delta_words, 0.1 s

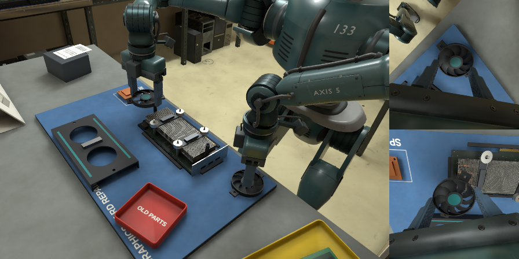R -112 434 677, 1 100 0, 83 -1 -56, 76. L 149 489 462, 1 100 0, -23 0 -97, 59. Base. Camera 544, 3 63 78, 100 -5 0

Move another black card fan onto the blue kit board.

R left 54 down 4 away 23 cw 16 close 10 L left 12 up 23 away 15 tipaway 1 cw 26 close 27
